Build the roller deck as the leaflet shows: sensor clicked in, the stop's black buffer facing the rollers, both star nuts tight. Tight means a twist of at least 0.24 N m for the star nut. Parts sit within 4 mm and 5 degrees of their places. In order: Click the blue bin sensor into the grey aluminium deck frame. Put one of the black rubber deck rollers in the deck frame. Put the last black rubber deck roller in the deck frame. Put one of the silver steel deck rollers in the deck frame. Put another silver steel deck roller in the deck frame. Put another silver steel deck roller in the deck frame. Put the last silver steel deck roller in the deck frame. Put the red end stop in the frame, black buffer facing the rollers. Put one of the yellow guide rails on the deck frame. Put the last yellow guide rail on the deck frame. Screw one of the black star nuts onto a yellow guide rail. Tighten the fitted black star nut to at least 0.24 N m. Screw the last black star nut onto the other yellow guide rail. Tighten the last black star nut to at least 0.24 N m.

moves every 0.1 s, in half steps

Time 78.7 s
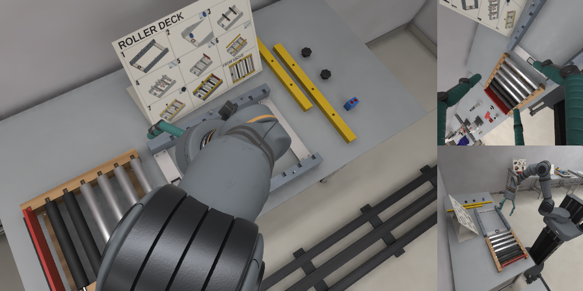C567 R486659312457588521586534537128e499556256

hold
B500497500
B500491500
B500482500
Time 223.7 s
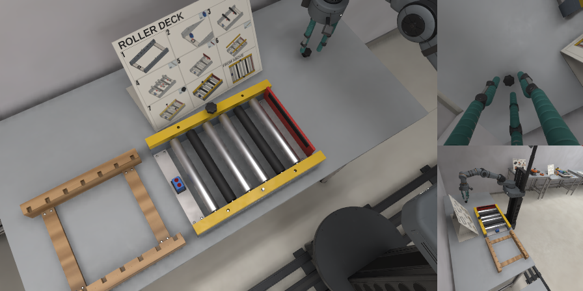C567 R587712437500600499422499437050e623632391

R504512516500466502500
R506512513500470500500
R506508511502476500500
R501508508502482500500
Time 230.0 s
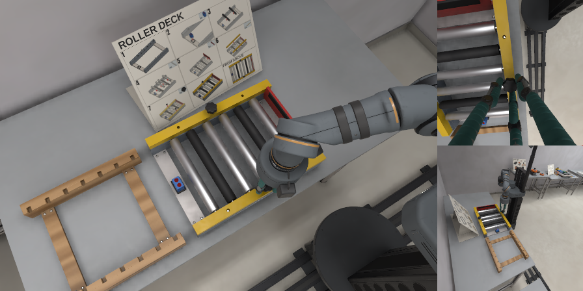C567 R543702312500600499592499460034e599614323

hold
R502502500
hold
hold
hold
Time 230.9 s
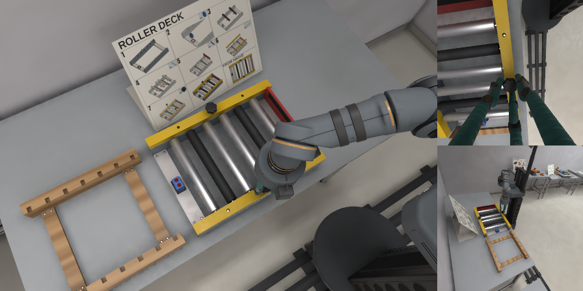C567 R542704312500600500592500460034e598615323

R500512500
R502508500
R502506500
R500504500
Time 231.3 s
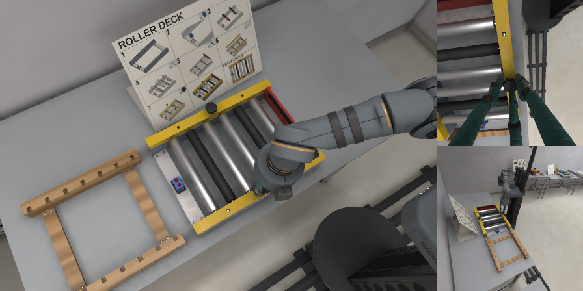C567 R542706312500600500592500460034e598616323

hold
hold
R500502500500542500500
R500502500500586500500
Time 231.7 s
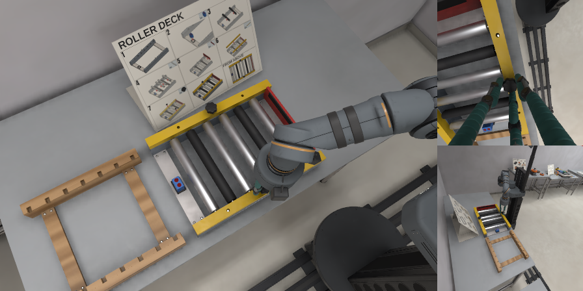C567 R542706312500600500581500441034e598616323

R500502500500602500500
R500502500500602500500
R500502500498600500500e501510504
R500502500498602500500
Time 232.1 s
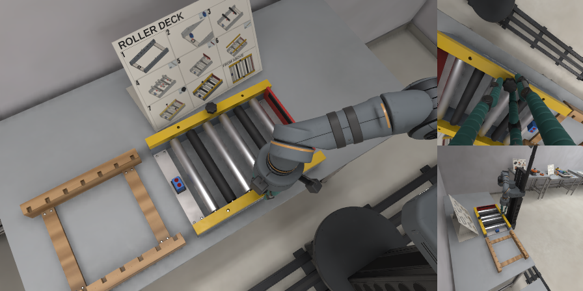C567 R542706312500600500516500401034e598617323

R500502500500602500500
R500502500500602500500
R500502500500602500500
R500502500500600500500e507510503
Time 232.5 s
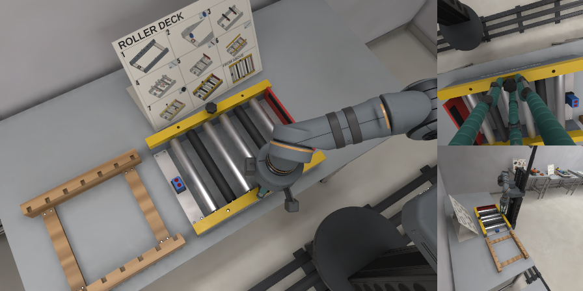C567 R542706312501600500442500418034e598618323

R500502500500600502500
R500502500500602502500
R500502500500602500500
R500502500500602500500
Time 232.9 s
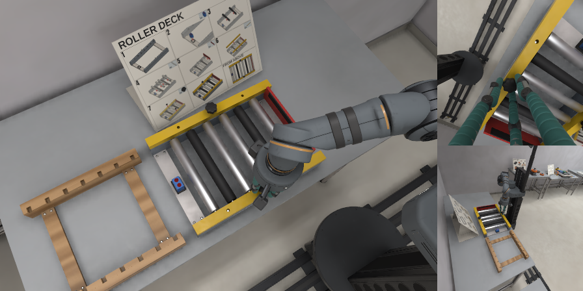C567 R542706312501600500401500483034e598620324

R500502500500602502500
R500502500500602502500e504516501
R500502500500600500500
R500502500500600500500
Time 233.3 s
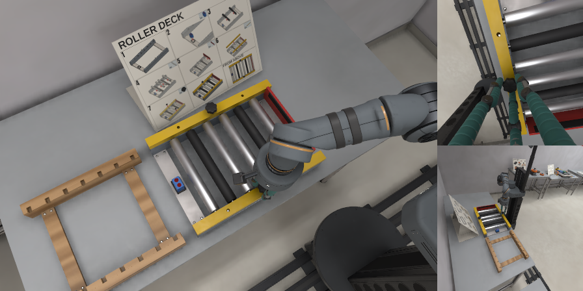C567 R542707312500600499418501557034e599622324

R500502500500600500500
R500502500500600500500
R500502500500602500500
R500502500500594500500
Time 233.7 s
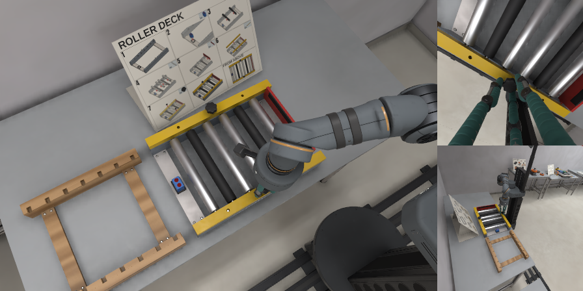C567 R542707312500600499481501598034e599624324

R500502500500558500500
R500502500500520500500
hold
hold
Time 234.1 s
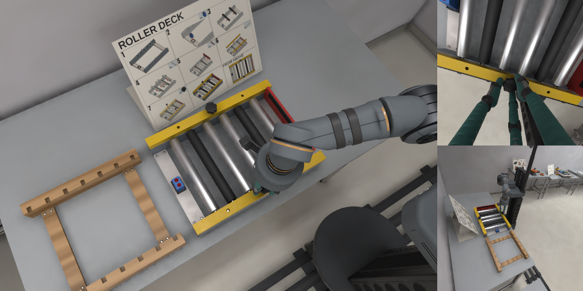C567 R542707312500600499498501600034e599624324

R500502500500454500510
R500502500500408500509
R500502500500392500500
R500498500500392500500e502494500
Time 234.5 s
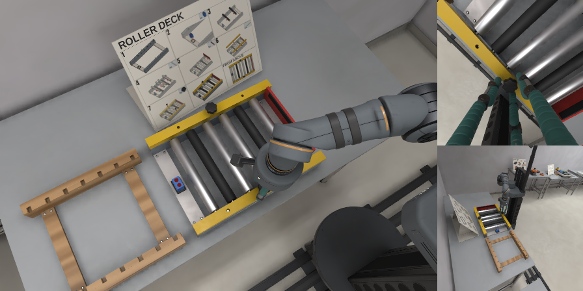C567 R542707312500600499438501578043e599623324

R500498500500392500500
R500500500500392500500
R500500500500394500500
R500500500500394502500
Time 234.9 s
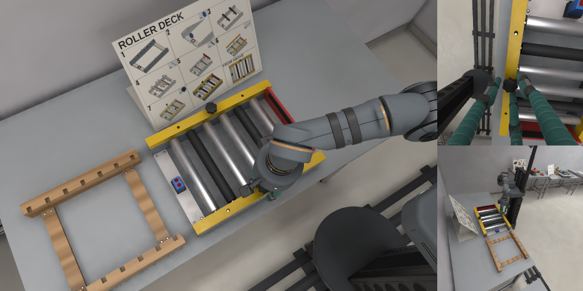C567 R542707312500600499400500508043e599621324

R500500500500394500500
R500500500500392500500
R500500500500394500500
R500500500500392500500e500498500
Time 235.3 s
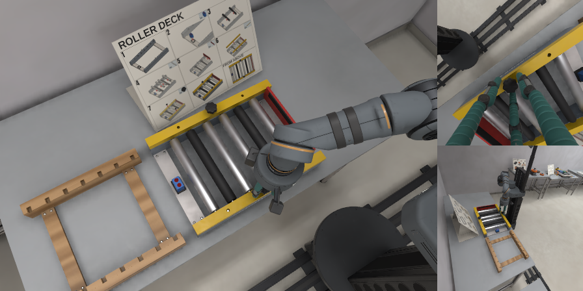C567 R543707312500600499427500432043e599618324

R500500500500394500500
R500500500500394500500
R500500500500394500500
R500500500500394500500
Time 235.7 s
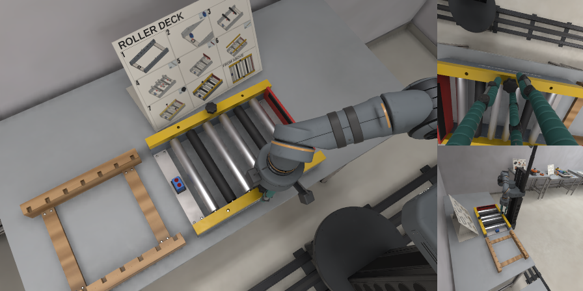C567 R543707312500600499500499400043e598617323

R500500500502394500500
R500500500502394500500
R500500500500392498500e498502500
R500500500500394498500
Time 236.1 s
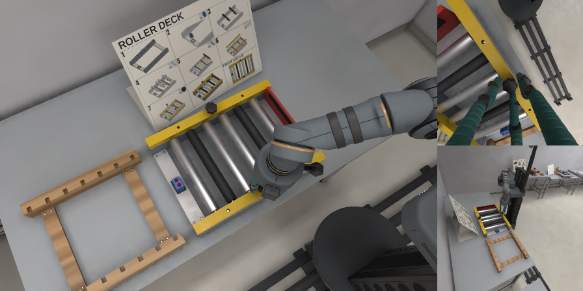C567 R543707312500600499573499432043e598616323

R500500500500394500500
R500500498500394500500
R500500500500394500500
R500500502500392500500
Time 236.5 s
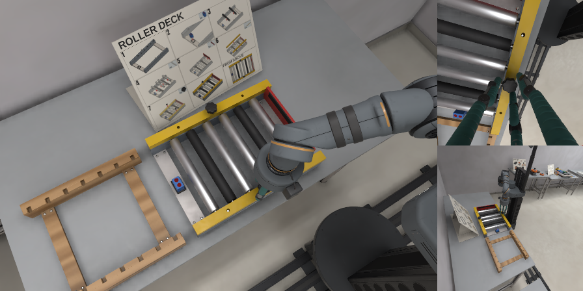C567 R543707312500600499600500507043e598615323

R500500500502392500500
R500500500502392500500
R500500500500394500500
R500500500500410500460e498504500
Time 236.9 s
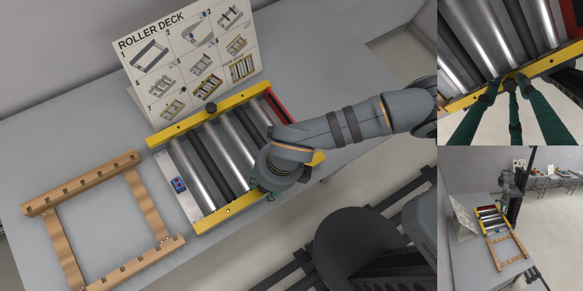C567 R543707312500600499563500577043e597614323

R500500500500486500460
R500500500500566500460
R500500500500602500462
R500500500500610500500
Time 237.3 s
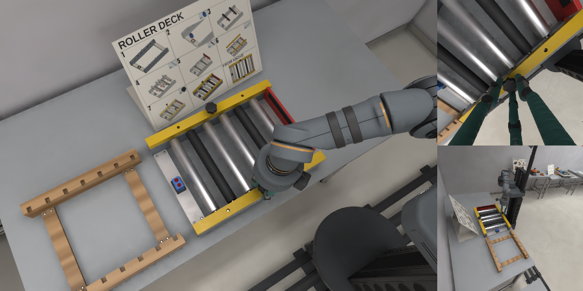C567 R542707312500600500592500540034e597615323

R500500500500610500500
R500500500500608500500
R502500500500610500500e502508502
R502500500500608500500
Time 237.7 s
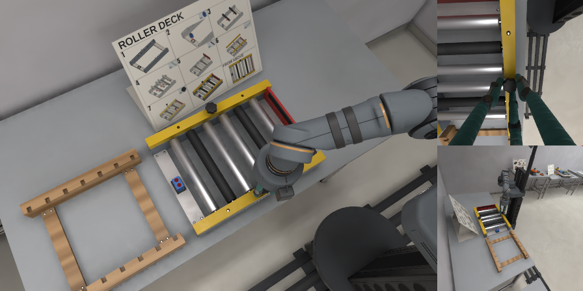C567 R542707312500600500591500459034e598616323

R502500500500606500500
R502500500500608500500
R502500500500608500500
R502500500500608500500
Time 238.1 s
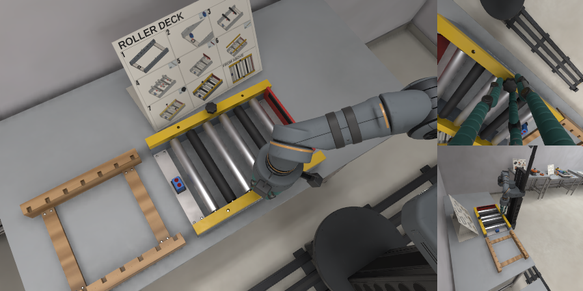C567 R542707312500600500532500405034e598617323

R502500500500608500500e507510503
R502500500500608500500
R502500500500608500500
R502500498500608500500
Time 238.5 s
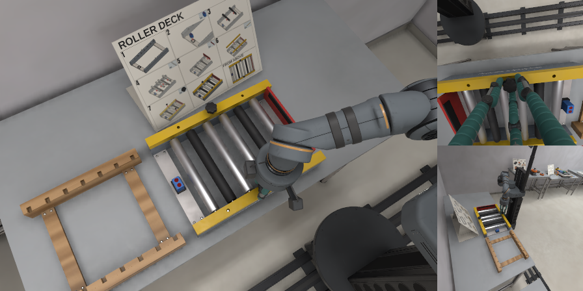C567 R542707312500600500451500413034e598618323

R502500498500608500500
R502500498500606500500
R502500498500608500500e504510501
R500500498500608500500
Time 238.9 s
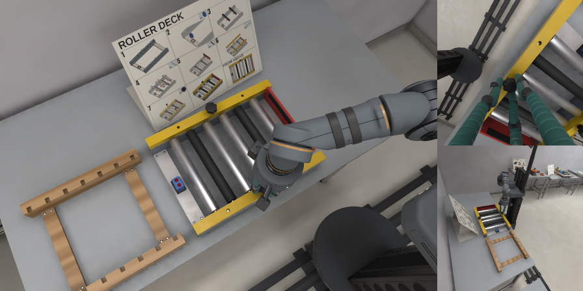C567 R542707312500600499403500477034e599620324

R500500498500608500500
R500500498500608500500
R500500498500608500500
R500500500500608500500e507514503
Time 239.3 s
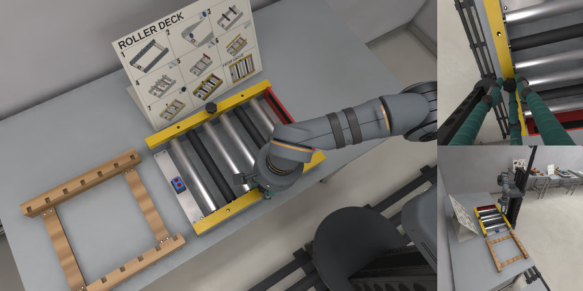C567 R543707312500600499418501557034e599621324

R500500500500608500500
R500500500500608500500
R500500500500608500500
R500500500500600500500
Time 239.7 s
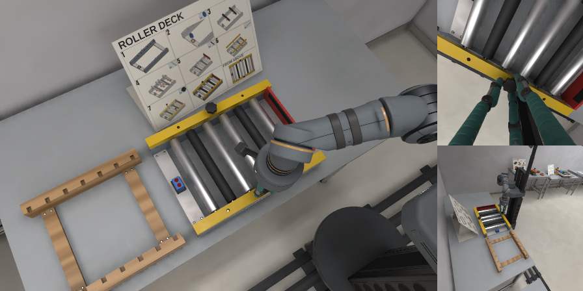C567 R543707312500600499486501599034e599624324

R500500500500560500500
R500500500500520500500
hold
hold
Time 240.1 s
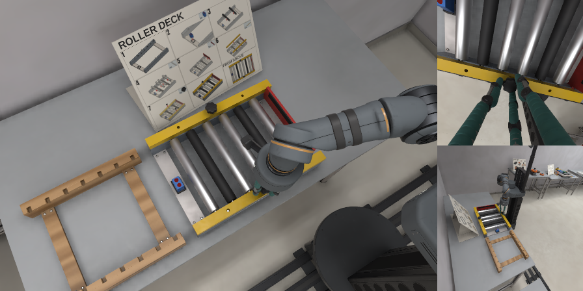C567 R543707312500600499503501600034e600625324

R500500500500454500510
R500500500500408500509
R500500500500392500500
R500500500502392500500
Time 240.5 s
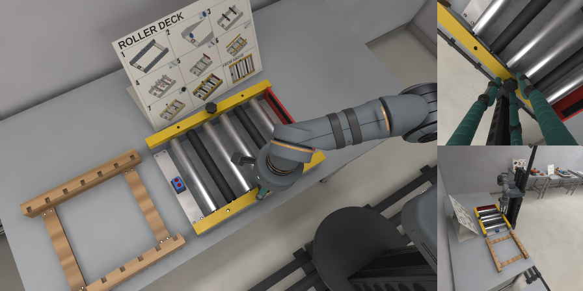C567 R543707312500600499441501581043e599623324

R500500500502392500500e502498498
R498500500500392500500
R500500502500394500500
R500500500500394500500
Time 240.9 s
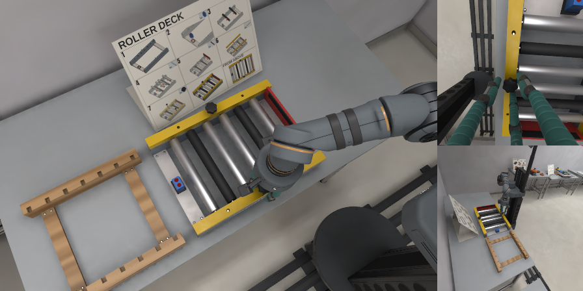C567 R543707312500600500401500512043e599621324

R500500500500392500500
R500500500500392500500
R500500500500392498500
R500498500500394498500
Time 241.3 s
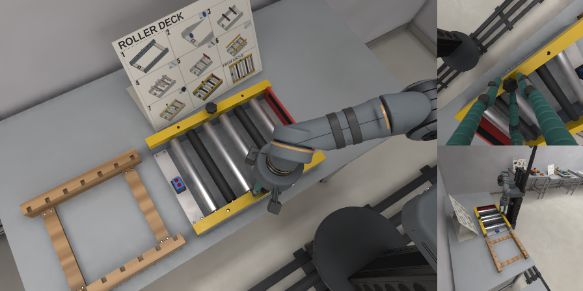C567 R542707312500600500424500435043e598619323

R500500500500392500500
R500500500500392500500e500502500
R500500500500392500500
R500500500500392500500
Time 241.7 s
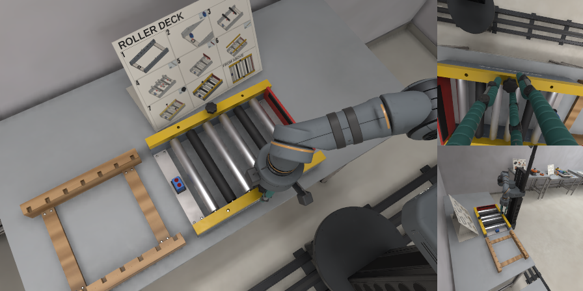C567 R542707312500600500497500400043e598618323

R500500500500392500500
R500500500500392500500
R502500500500392498500
R500500500500392500500
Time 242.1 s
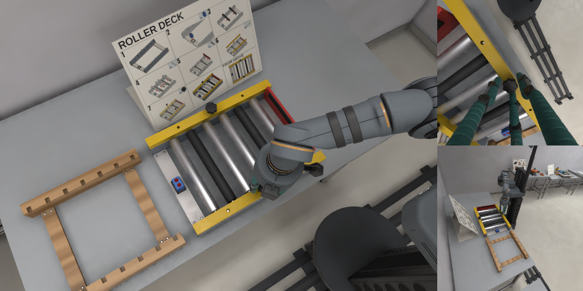C567 R543707312500600499572499431043e598616323

R500500500502394500500
R500500500502392500500
R500500500500394500500
R500500500500392500500e498502500
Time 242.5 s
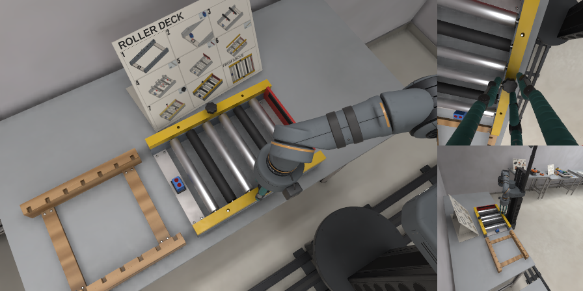C567 R543707312500600499600500506043e598615323

R500500500500392500500
R500500500500392500500
R500500500502392500500
R500500500502408500460
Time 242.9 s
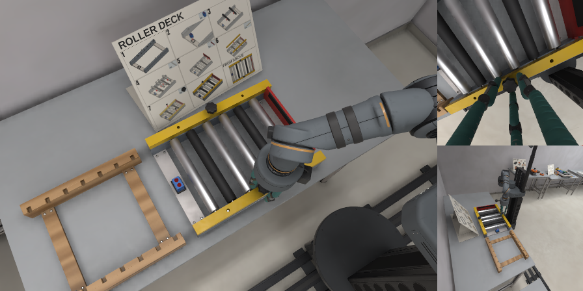C567 R543707312500600500564500577043e597614323

R500500500500486500460
R500500500500568500460
R500500500500602500463e502508502
R500500500500608500500
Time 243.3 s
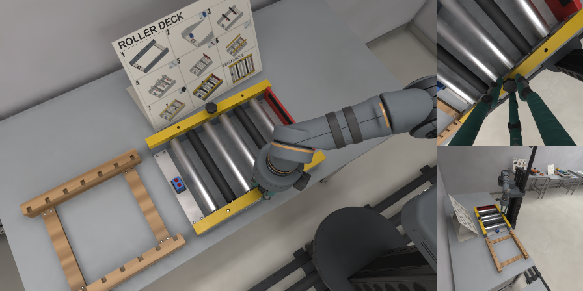C567 R542707312500600500592500540034e597615323

R500500500500608500500
R500500500500608500500
R500500500500610500500
R500500500500608500500
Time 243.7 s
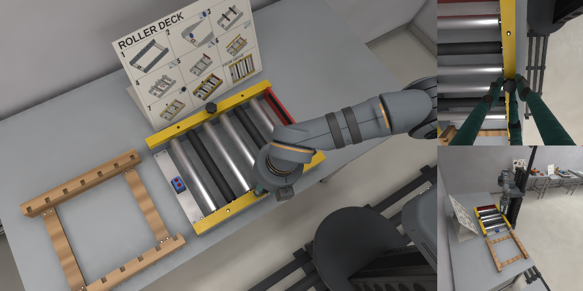C567 R542707312500600500591500459034e597616323

R500500500500608500500e507506503
R500500500500608500500
R500500500500608500500
R500500500500608500500
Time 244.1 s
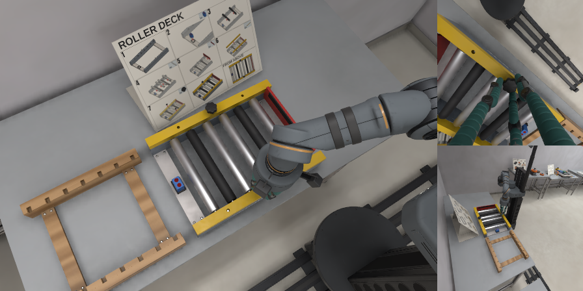C567 R542707312501600500531500405034e597617323

R500500500500610502500
R500500500500608502500e508510503
R500500500500608500500
R500500500500608500500
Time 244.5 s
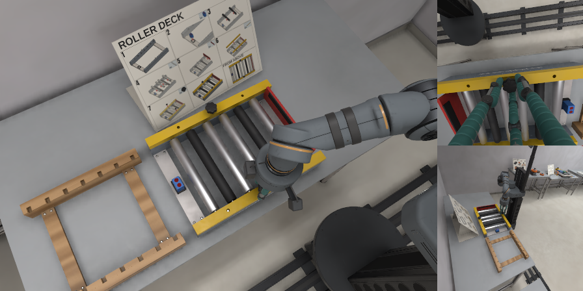C567 R542707312501600499451500413034e598619323

R500500500500606502500
R500500500500608502500
R500500500500608500500
R500500500500608500500
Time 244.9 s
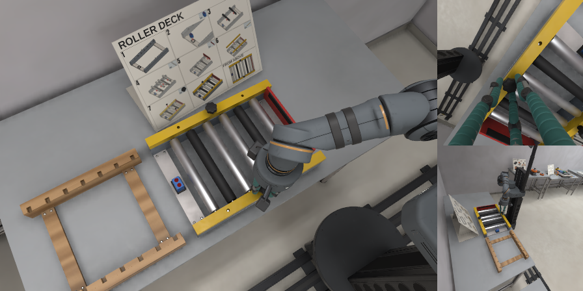C567 R542707312500600499403500478034e598620324

R500500500500608500500e507512503
R500500500500608500500
R500500500500608500500
R500500500500608500500
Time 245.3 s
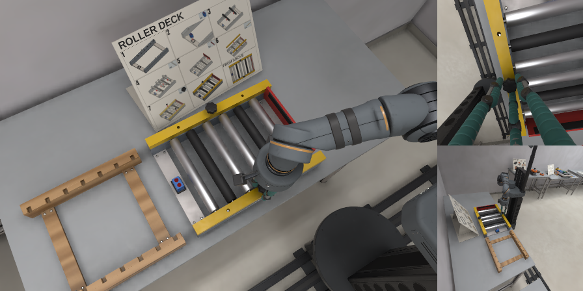C567 R542707312500600499417501556034e599622324

R500500500500608500500
R500500500500608500500
R500500500500608500500
R500500500500602500500e502518502
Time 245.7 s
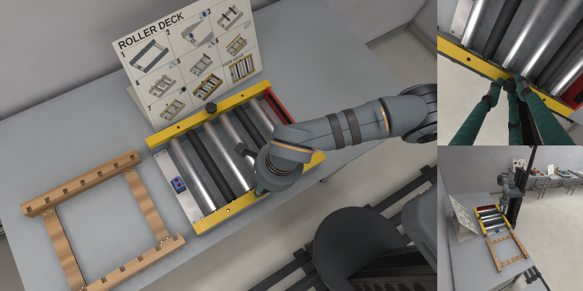C567 R542707312500600499485501599034e599623324

R500500500500562500500
R500500500500522500500
hold
hold
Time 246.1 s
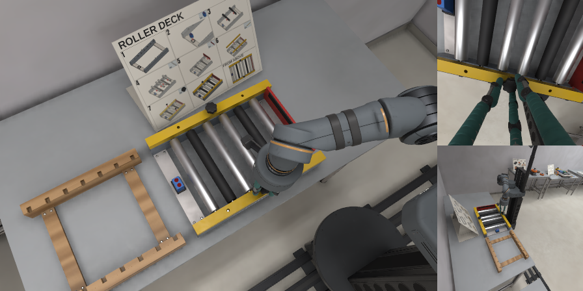C567 R542707312500600499504501600034e599625324

R500500500500452500510
R500500500500406500509
R500500500500392500500
R500500498500392500500
